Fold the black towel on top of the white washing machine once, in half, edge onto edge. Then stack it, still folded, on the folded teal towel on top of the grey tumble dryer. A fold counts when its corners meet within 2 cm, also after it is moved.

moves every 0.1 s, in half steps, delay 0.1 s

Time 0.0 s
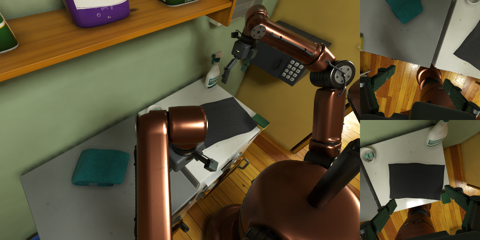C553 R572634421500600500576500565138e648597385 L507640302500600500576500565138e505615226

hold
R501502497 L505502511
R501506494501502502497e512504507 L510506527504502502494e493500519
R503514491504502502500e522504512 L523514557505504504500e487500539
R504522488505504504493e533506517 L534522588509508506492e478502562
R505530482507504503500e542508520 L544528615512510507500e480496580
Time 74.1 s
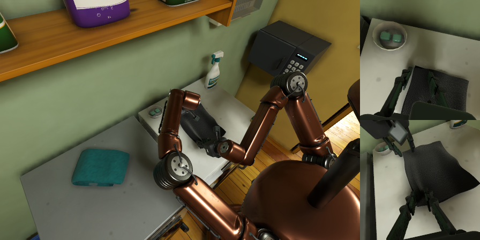C553 R541703368474576559588494547026e616614386 L510703414484590541585491552050e502638302

R508502505501500497500
R512502507497500502514
R512502507496500505500
R512504507496500505508
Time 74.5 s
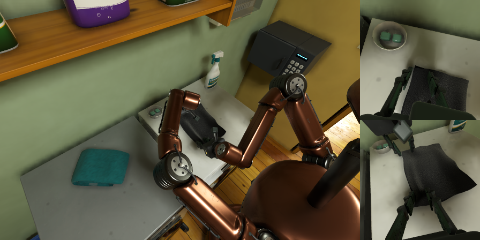C553 R541703368478576561588488546039e614613384 L510703414485590541585491552050e502638302

R512504507498500504500
R509504506499500503509
hold
hold
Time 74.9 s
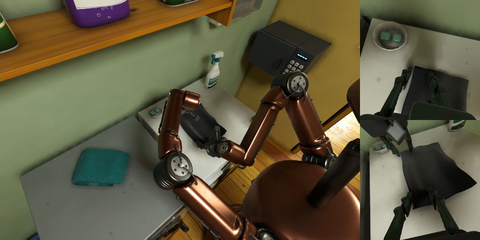C553 R543703369476576560588491547050e616613386 L510703414485590541585491552050e502638302

hold
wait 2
R501500502503500491500
R498498501506500484500 L498502501501502502500
R494498499508500483500
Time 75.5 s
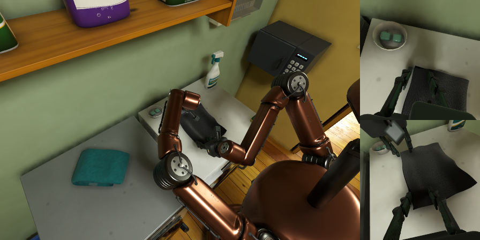C553 R543703369476576560588491547052e617613386 L510703414485590541585491552050e502638302

R493500497506500487490
R496502498498500501493
R500506500491500515500 L500500500500500500500
R504504502486500526500 L500498500503500493500
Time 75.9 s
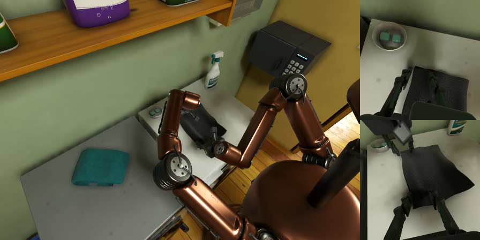C553 R542703369481576562587484547046e614613383 L510703414485589542586491551050e501638302

R501502502484500527504 L497496499506500487500
R497502499490500518500 L500496500507500488500
R491502497497500507509 L502498503504500495506
R492504495503500493500e482498483 L506500506499500506500
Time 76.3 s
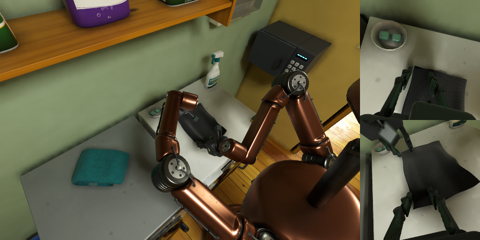C553 R542703369471577557588498547049e619614389 L509703414489589544585486551050e500640300

R493506497507500486500e471494471 L508504505493500512500
R500504500507500486500 L508504505493500512500
R506502501507500488491 L508502505495500508493
R509500503 L509500503498500501500
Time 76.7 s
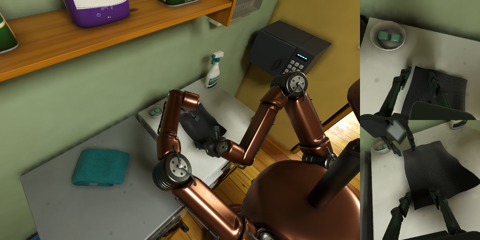C553 R541704369475577559588493547058e616614386 L510703415486589542585490551056e501639302

R510500505504500495484 L510500505501500497486
R510498505504500495500 L510500505502500496500
R510498505503500493490 L510500505504500495490
R512498504505500492490 L510500505503500493500
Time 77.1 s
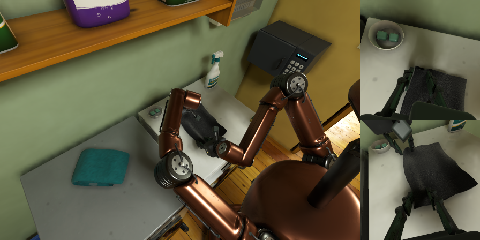C553 R543704369478576561588488547042e615613385 L512703415486590542585490551041e502638303

R512500504503500491490 L510500505505500492490
R509500503505500490490 L509500506505500490490
R509500503505500490490 L508500505507500488490
R509498503 L508500505508500490490
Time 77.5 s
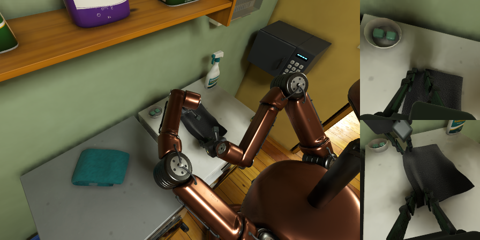C553 R544704370481576562587484546024e615613384 L513703416489589544585485551024e501639302

R509498503504500495497 L507500503
R507498503 L507500503
hold
hold
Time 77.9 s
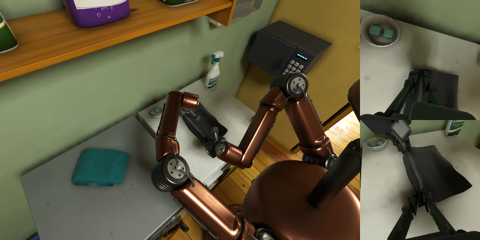C553 R546703370484575564586479546017e614612383 L514703417493588547584480550015e500641301

R500500500500500500492 L501500502500500500492
R500500500500500500492 L501500502500500500492
R500500500500500500493 L500500500500500500494
R502500499499500498495
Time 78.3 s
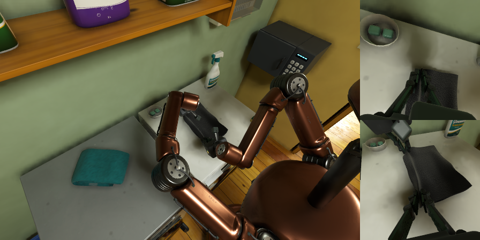C553 R546703371484575564586479546009e614612383 L515703417493588547584480550007e500641301

hold
hold
hold
L498502501
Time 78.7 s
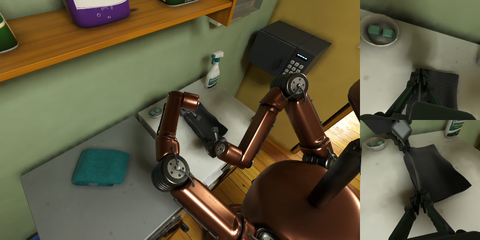C553 R546703371484575564586479546006e614612383 L515703417493588547584480550006e500641301

hold
hold
R500500500 L500502500500500500490
hold
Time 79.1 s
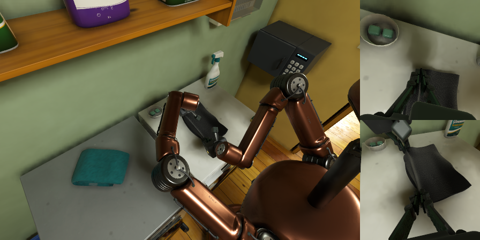C553 R546703370484575564586479546006e614612383 L515703417493588547584480550006e500641301

hold
hold
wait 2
R500486500 L497488499
R499470498 L497472499
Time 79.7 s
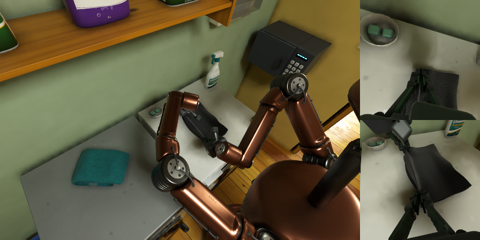C553 R546703371484575564586479546006e614612383 L515703417493588547584479550005e500641301

R498446497498500501500 L496446498
R498426497 L497424499
R498414497e536464489 L498412497
R498410497e536462486 L498410497
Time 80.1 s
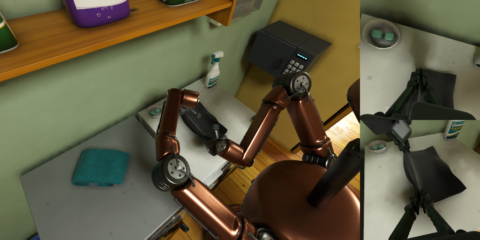C553 R545697370484575564586479546006e617610383 L514697417493588547584480550005e500639300

R498420497 L496422498500498500500
R498436497 L496436498
R499458498 L499458498
L500478500
